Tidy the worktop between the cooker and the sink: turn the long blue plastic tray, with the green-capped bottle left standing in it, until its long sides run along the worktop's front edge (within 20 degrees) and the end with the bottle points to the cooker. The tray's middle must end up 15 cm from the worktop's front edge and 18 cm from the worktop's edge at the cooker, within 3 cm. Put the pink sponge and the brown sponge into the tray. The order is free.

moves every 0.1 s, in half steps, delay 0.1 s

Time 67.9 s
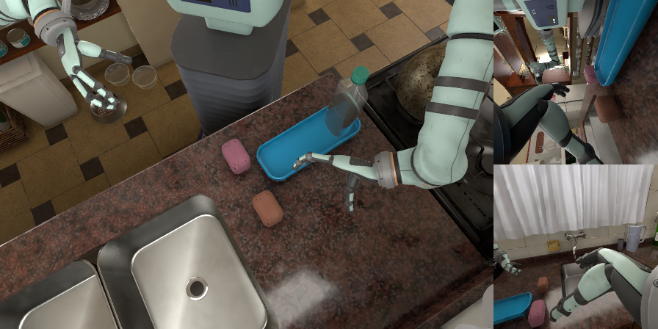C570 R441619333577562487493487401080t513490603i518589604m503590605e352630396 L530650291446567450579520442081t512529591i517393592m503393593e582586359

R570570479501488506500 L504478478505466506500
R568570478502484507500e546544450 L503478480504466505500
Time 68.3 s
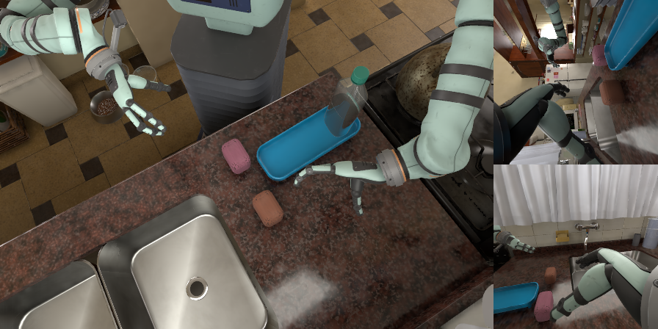C570 R457635328575566496505489401080t513490603i518589604m503590605e362639386 L532646285458568440590526466081t512529591i517393592m503393593e585585364

R567572479504476508500 L501478481505466506500
R568572478503474510500 L501476481502466507500e515504516
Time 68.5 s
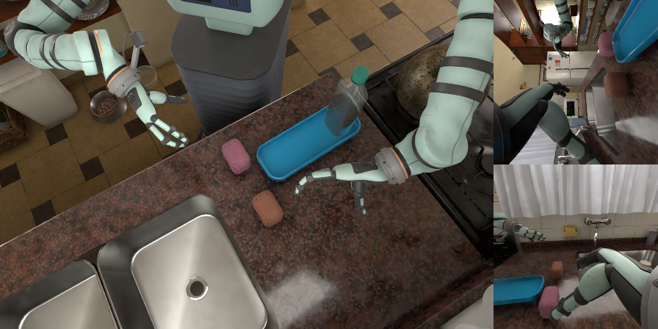C570 R465643326573568505515491402080t513490603i518589604m503590605e367642381 L532644283464568436593529479081t512529591i517393592m503393593e587585366

R566572477501474508500 L500478483504466505500e515506513
R565570478502474507500 L500480483504468505500e509502509
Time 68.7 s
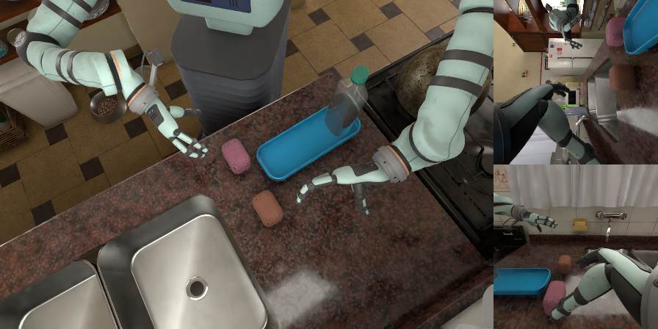C570 R472652323570570513525492403080t513490603i518589604m503590605e374644377 L533642280472568433595531492081t512529591i517393592m503393593e589586368

R553556482502476507500 L498480486502474504500
R538542488502482504500 L499486492502480504500
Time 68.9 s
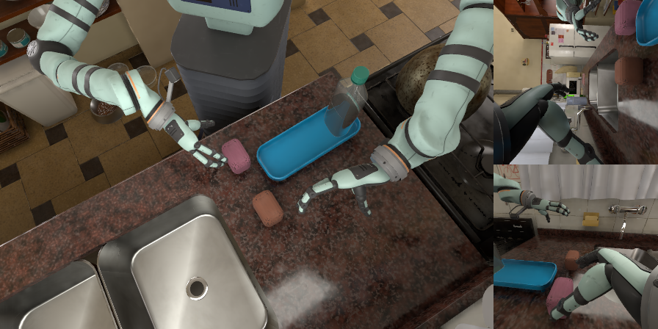C570 R479659321567572520534494406080t513490603i518589604m503590605e380645373 L533641278478569431594533502081t512529591i517393592m503393593e589585368

R520522493500490503500
L499494504500496500500
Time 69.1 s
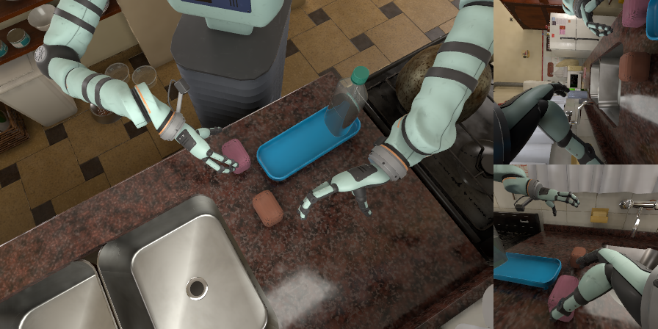C570 R481662320565572523539495408080t513490603i518589604m503590605e382646372 L533640277480569431594534507081t512529591i517393592m503393593e590586369

L499494504
hold
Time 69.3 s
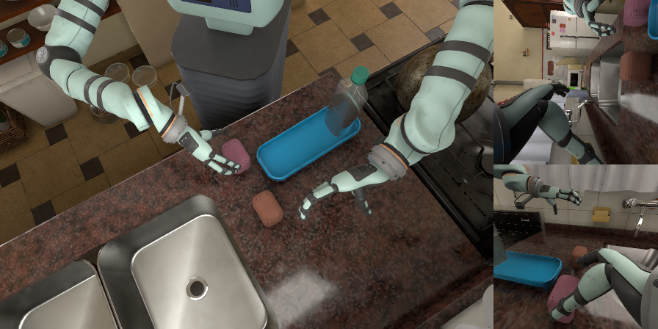C570 R481662320565573523539495408080t513490603i518589604m503590605e383646371 L533640277481569430594534508081t512529591i517393592m503393593e590585369

hold
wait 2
R498494506
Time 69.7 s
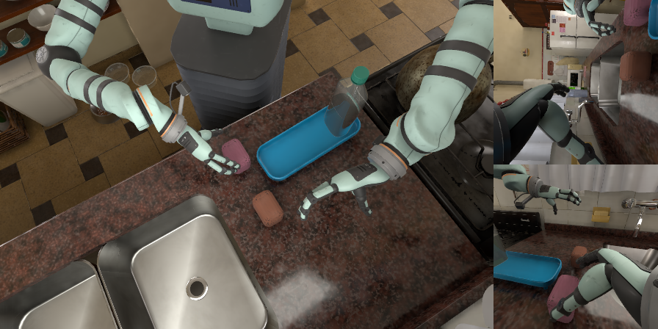C570 R481662320565573523539495408080t513490603i518589604m503590605e383646371 L533640277480569430594534507081t512529591i517393592m503393593e590585369

hold
R498496503
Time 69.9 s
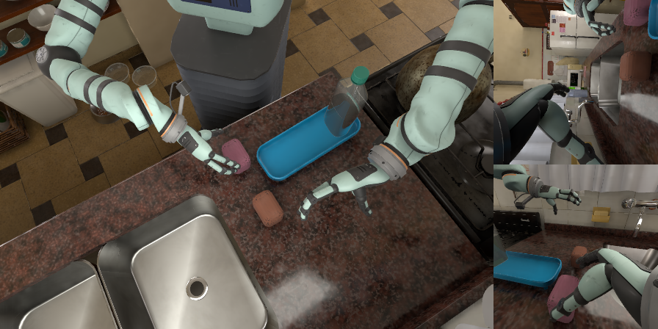C570 R481662321565573523539495408080t513490603i518589604m503590605e382645372 L533640277480569430594534507081t512529591i517393592m503393593e590585369

hold
hold
R505512504
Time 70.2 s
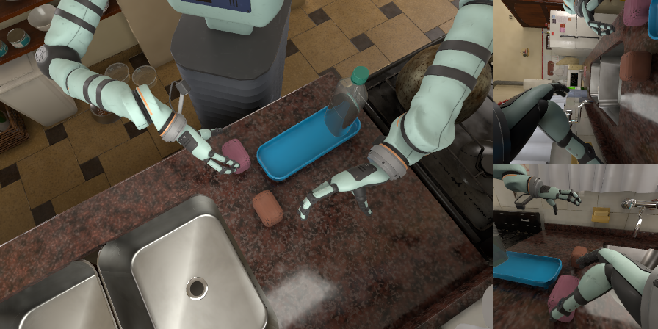C570 R481662321565573523539495408080t513490603i518589604m503590605e382645372 L533640277480569430594534507081t512529591i517393592m503393593e590585369

R509528504
R512538507500498500500
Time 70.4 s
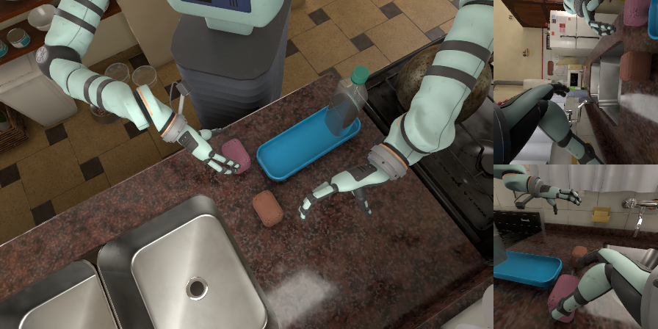C570 R482664321565573523539495408080t513490603i518589604m503590605e383647372 L533640277480569430594534507081t512529591i517393592m503393593e590585369

R514544508t500502501i500498501m500497500
R511538508t500508501i500492501m500492500
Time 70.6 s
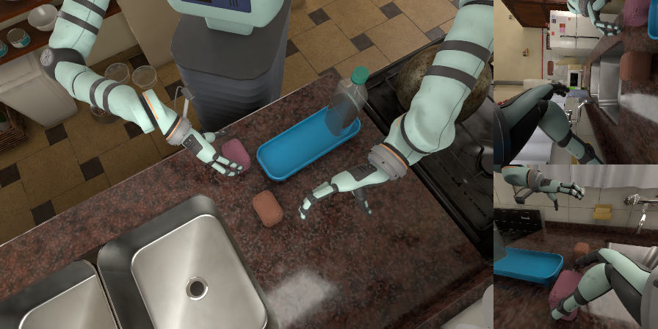C570 R484669321564573524539496408080t513490603i518589604m503590605e385650372 L533640277480569430594534507081t512529591i517393592m503393593e590585369

R506524505t500511501i500489501m500488500
R502510504500500500500t500506500i500495500m500494500
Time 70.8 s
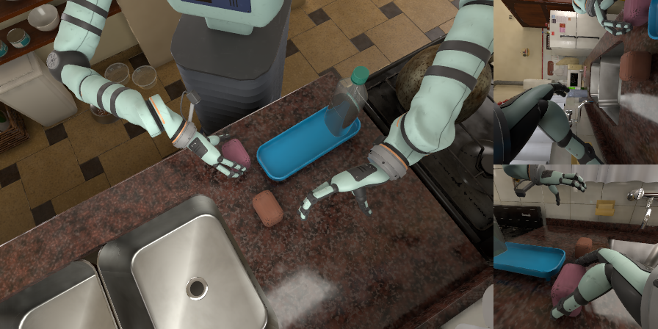C570 R485672322564573524540496408080t513493604i518586605m503586605e385651373 L533640277480569430594534507081t512529591i517393592m503393593e590585369

Rt500505500i500496500m500495500
Ri500498500m500499500
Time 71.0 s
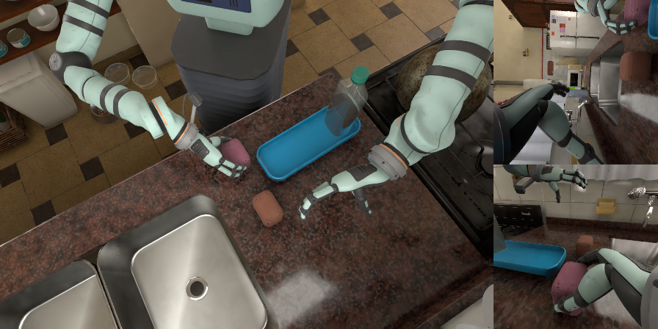C570 R485674322564573524540496408067t513499604i518579605m503579605e386652373 L533640277480569430594534507081t512529591i517393592m503393593e590585369

Rt500508501i500495501m500497500
Rt500512501i500492501m500495500
R499486502t500511500e503502500
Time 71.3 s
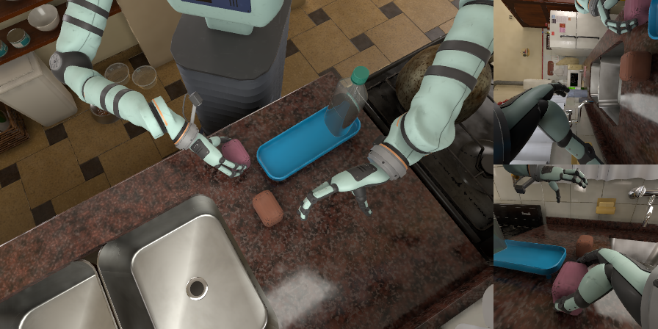C570 R485674322564573524540496408063t513503605i518577606m504578605e386652373 L533640277480569430594534507081t512529591i517393592m503393593e590585369

R499468502t500509500i500494500m500496500
R512448507t500507500i500495500m500496500
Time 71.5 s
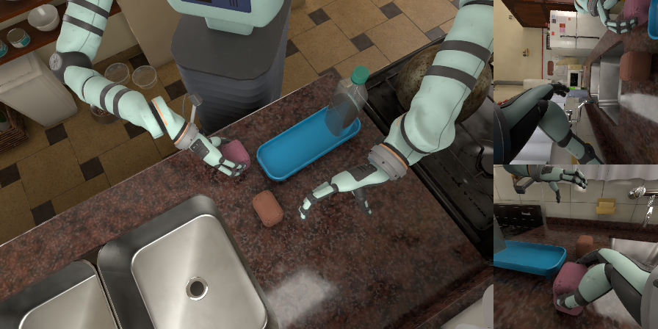C570 R485672322564573524540496408054t513508605i518573606m504576605e386651373 L533640277480569430594534507081t512529591i517393592m503393593e590585369

R536432511500498500500t500504500m500496500
R563442516500496500500t500502500i500498500
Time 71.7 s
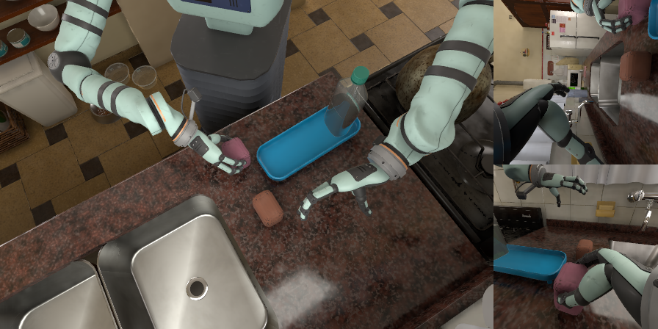C570 R487666322564573524540496408051t513509605i518572606m504574605e388647369 L533640277480569430594534507081t512529591i517393592m503393593e590585369

R585468522500496500500t500500499
R598488525501496498500i500500499
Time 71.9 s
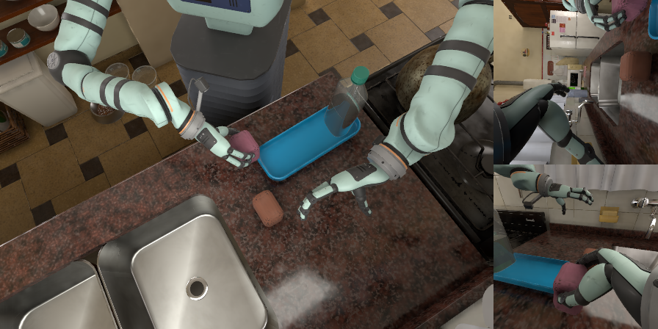C570 R495661324564573526541496409051t513509605i518572606m504573605e395645366 L533640277481569430594534507081t512529591i517393592m503393593e590585369

R602496527498496499500t500500499e584506480
R600498529498496499500t500501500e588504485
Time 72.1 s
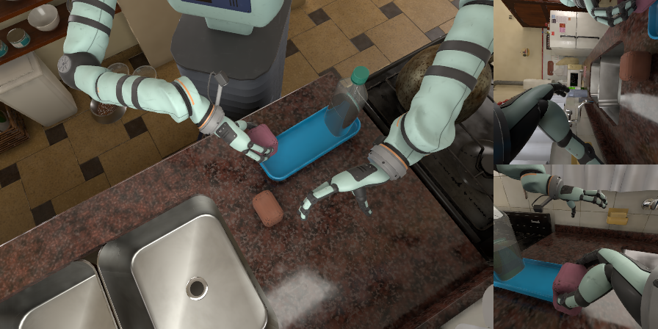C570 R507660326563572527543496410053t513507604i518572606m504573605e404645363 L533640277480569430594534507081t512529591i517393592m503393593e590585369

R599496527i500498500m500498500e585488485
R587496524498498499500e574476487
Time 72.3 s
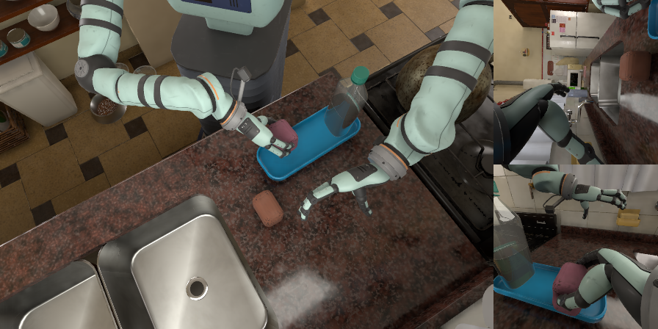C570 R518660329563572528544496410054t513506604i518572605m504573605e413644362 L533640277480569430594534507081t512529591i517393592m503393593e590585369

R567498519498498499500i500499500
R541498515500498500500
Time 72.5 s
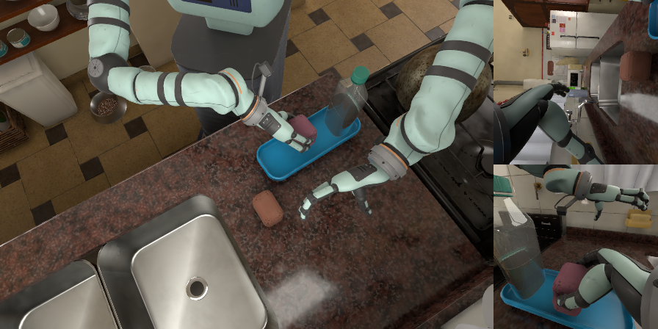C570 R528661332563572528545496411053t513506604i518571605m504573605e420642361 L533640277480569430594534507081t512529591i517393592m503393593e590585369

R514496508
R500496503
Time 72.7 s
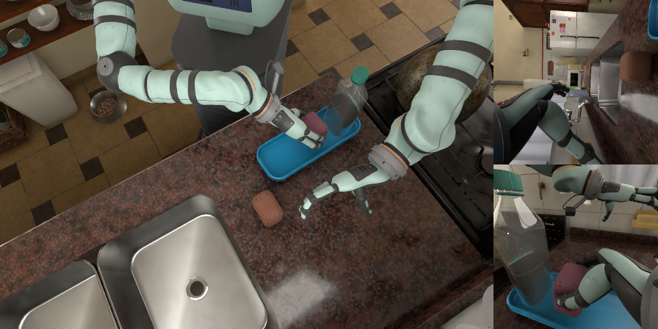C570 R531661333562572529546496411053t513506604i518572605m504573605e422642361 L533640277480569430594534507081t512529591i517393592m503393593e590585369

hold
hold
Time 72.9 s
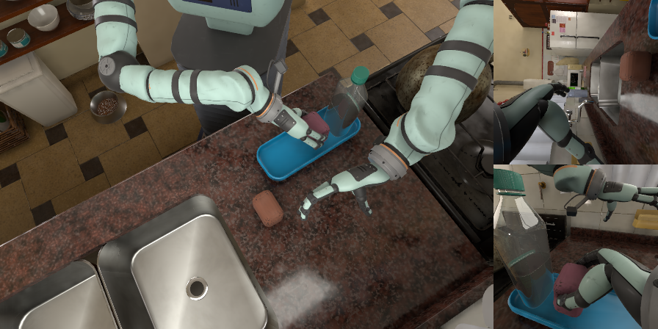C570 R531661333563572529546496411053t513506604i518572605m504572605e422642361 L533640277480569430594534507081t512529591i517393592m503393593e590585369

R500514503t500501500
R503530502
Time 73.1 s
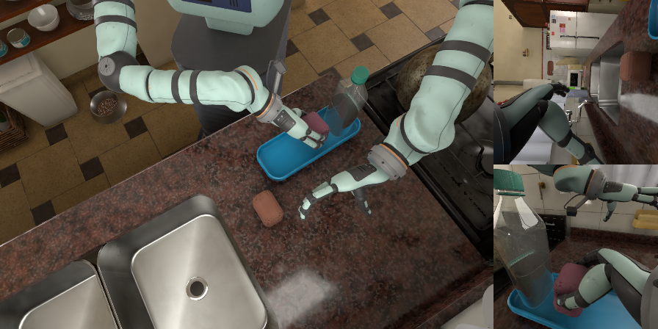C570 R531661333563572529546496411053t513506604i518572605m504572605e422642361 L533640277480569430594534507081t512529591i517393592m503393593e590585369

R502532501500502500500
R499526502
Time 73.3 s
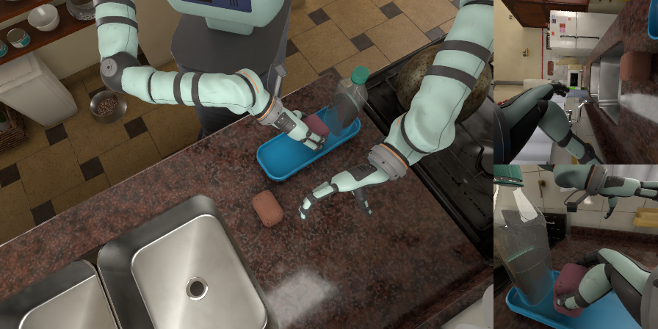C570 R532665333563572529546496411053t513506604i518572605m504572605e423645362 L533640277480569430594534507081t512529591i517393592m503393593e590585369

R499514502t500497501i500504501m500503500
R499504504t500489500i500510500m500511500
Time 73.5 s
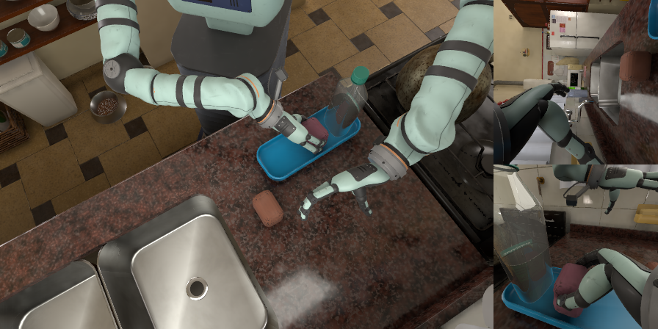C570 R532668332563572529545496411054t513506604i518572605m504572605e423646362 L533640277480569430594534507081t512529591i517393592m503393593e590585369

R499500504t500485499i500515499m500516500
Rt500487498i500510499m500513500
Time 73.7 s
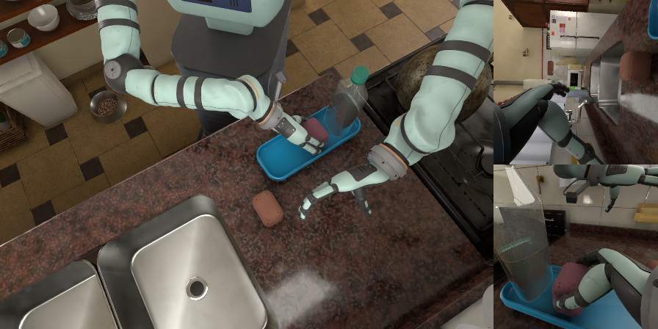C570 R532668333563572529545496411068t513499605i518579606m504579606e423646362 L533640277480569430594534507081t512529591i517393592m503393593e590585369

Rt500493499i500507499
hold
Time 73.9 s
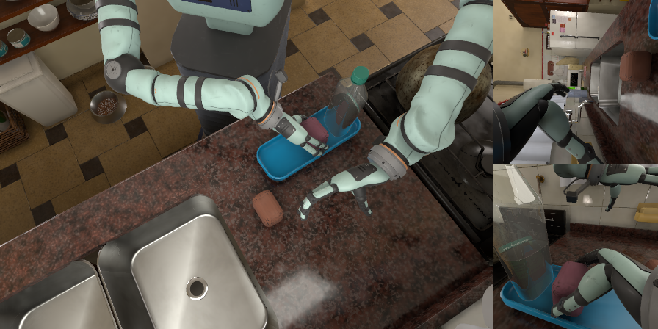C570 R532669333563572529545496411080t513490604i518587605m504588606e423646362 L533640277480569430594534507081t512529591i517393592m503393593e590585369

hold
R485482497
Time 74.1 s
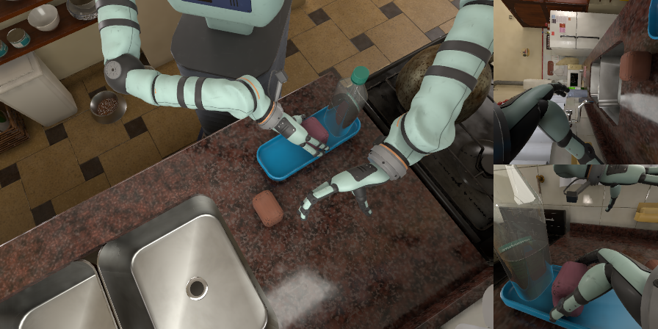C570 R532669333563572529545496411080t513489603i518589604m504589606e423646362 L533640277480569430594534507081t512529591i517393592m503393593e590585369

R469466488
R450456471
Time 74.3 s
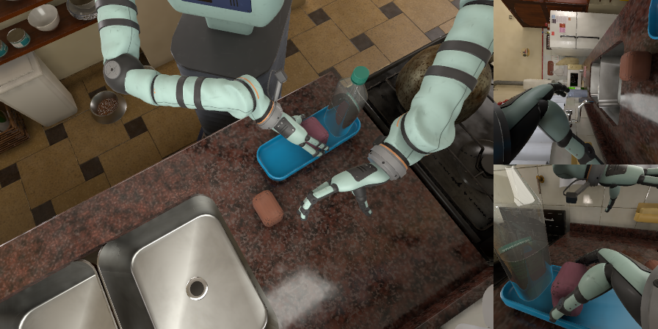C570 R530666332563572528545496411080t513489603i518589604m504589606e420644361 L533640277480569430594534507081t512529591i517393592m503393593e590585369

R435454453
R434472435500502497500e464488496
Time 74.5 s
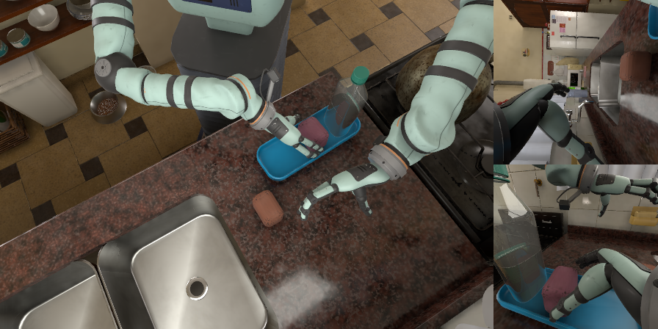C570 R524662327563572528545496411080t513489603i518589604m504589606e415640360 L533640277480569430594534507081t512529591i517393592m503393593e590585369

R436494421501504496500e477502501
R442506413502506497500e490500500
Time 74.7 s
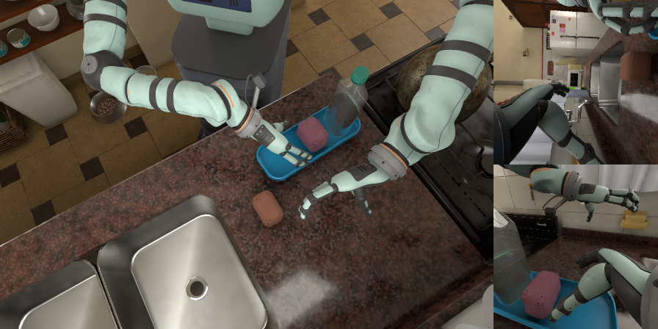C570 R517660319564572528544496410080t513489603i518589604m504589606e412640360 L533640277481569430594534507081t512529591i517393592m503393593e590586369

R447510410500508500500e506494499
R451506410499512502500
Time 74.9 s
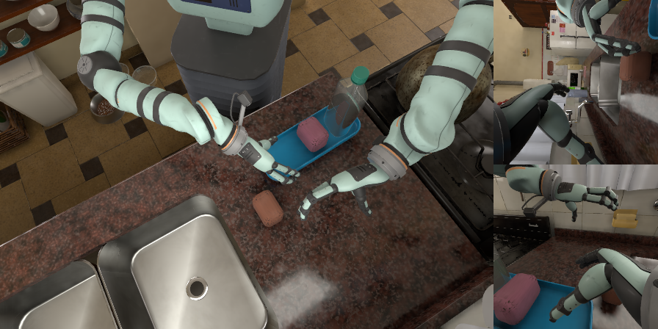C570 R512661311565571528543496410080t513489603i518589604m504589606e411640360 L533640277481569430594534507081t512529591i517393592m503393593e590585369

R456500414499516502500
R466498428498516503500
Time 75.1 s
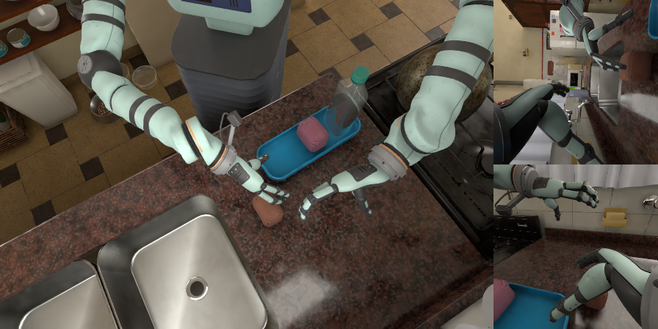C570 R506662298566571524538496407080t513489603i518589604m504589606e414638359 L533640277480569430594534507081t512529591i517393592m503393593e590585369

R476496448498512503500
R489494475
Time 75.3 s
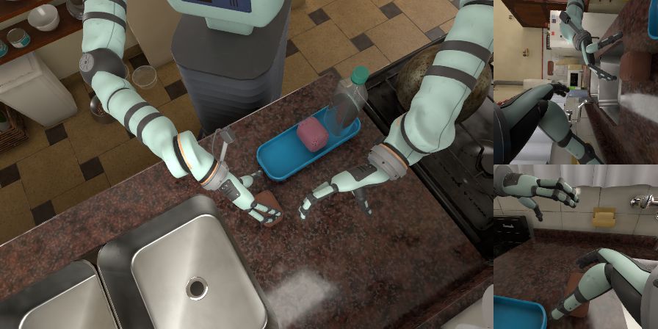C570 R502662291566572520533496406080t513489603i518589604m504589606e416636359 L533640277480569430594534507081t512529591i517393592m503393593e590585369

R496496495499504502500
hold
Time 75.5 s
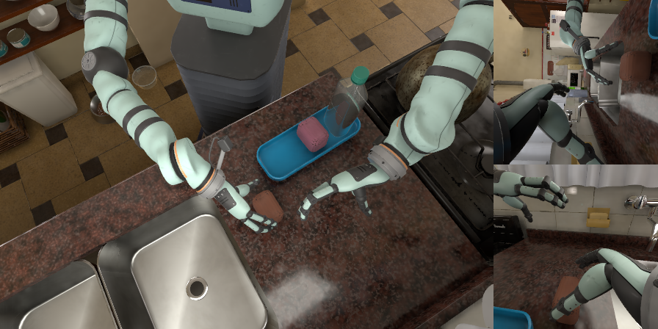C570 R502662288566572519531496405080t513489603i518589604m504589606e417635359 L533640277480569430594534507081t512529591i517393592m503393593e590585369

hold
hold
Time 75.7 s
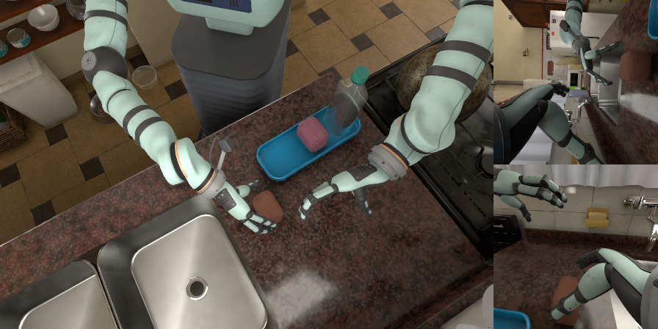C570 R502662288566573518531496405080t513489603i518589604m504589606e417635359 L533640277480569430594534507081t512529591i517393592m503393593e590585369

hold
R502510504
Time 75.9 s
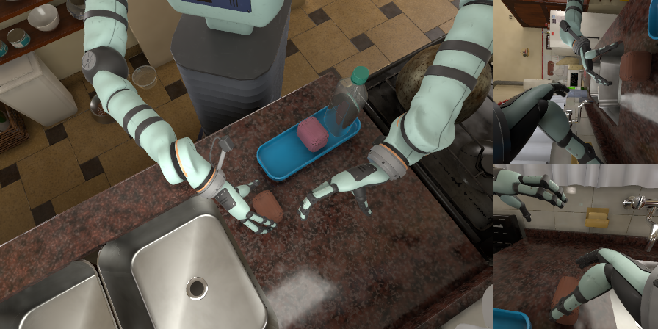C570 R502662288566573518531496405080t513489603i518589604m504589606e417635359 L533640277480569430594534507081t512529591i517393592m503393593e590585369

R505526506
R507538508498502499500
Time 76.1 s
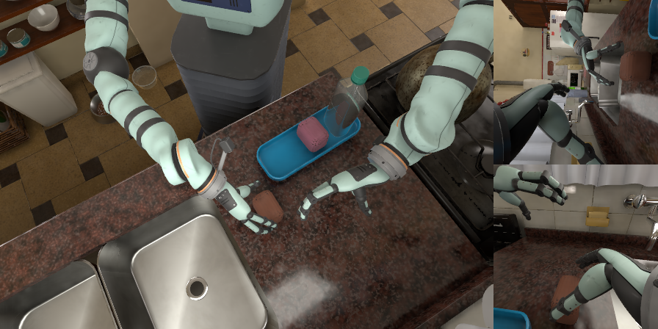C570 R502665288566573518531496405080t513489603i518589604m504589606e418637359 L533640277480569430594534507081t512529591i517393592m503393593e590585369

R509544509t500505502i500498501m500498500
R507536508t500510501i500492501m500492499
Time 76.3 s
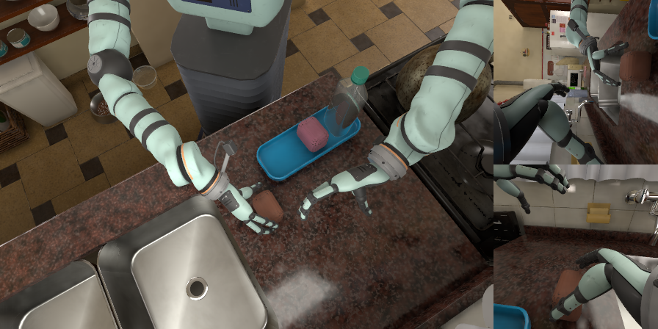C570 R503670289567572517530495405080t513490604i518589604m504589606e419640360 L533640277480569430594534507081t512529591i517393592m503393593e590585369

R504522505t500513501i500489501m500489500
R501508506t500505500i500490500m500489500
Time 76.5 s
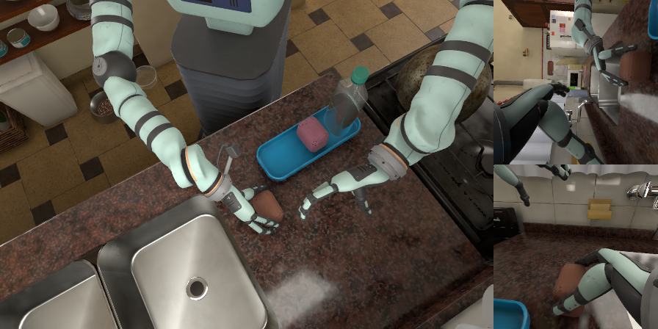C570 R504673289567572517530495405071t513499605i518581607m504582605e420641360 L533640277480569430594534507081t512529591i517393592m503393593e590585369

Rt500504500m500495500
R498498503i500499499m500496500
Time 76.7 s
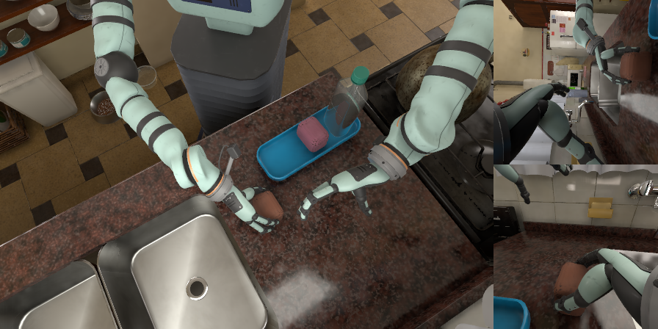C570 R504674289567573517530495405064t513500605i518577605m504578605e420642361 L533640277480569430594534507081t512529591i517393592m503393593e590585369

Rt500504500i500501500m500499500
Rt500508500i500497500m500497500
R499486504t500512501i500494501m500496500
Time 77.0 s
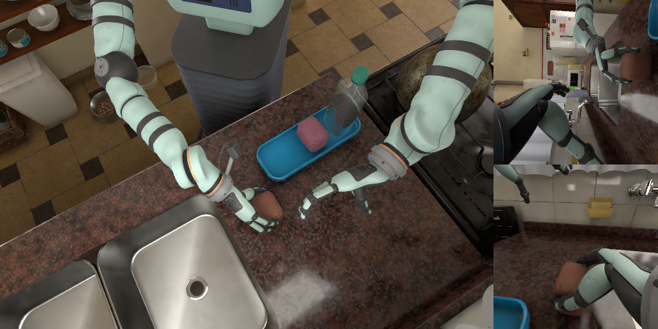C570 R504674289567573517530495405062t513503605i518577605m504577605e420642361 L533640277480569430594534507081t512529591i517393592m503393593e590585369

R499468504t500512500i500493500m500495500
R504450515t500508500
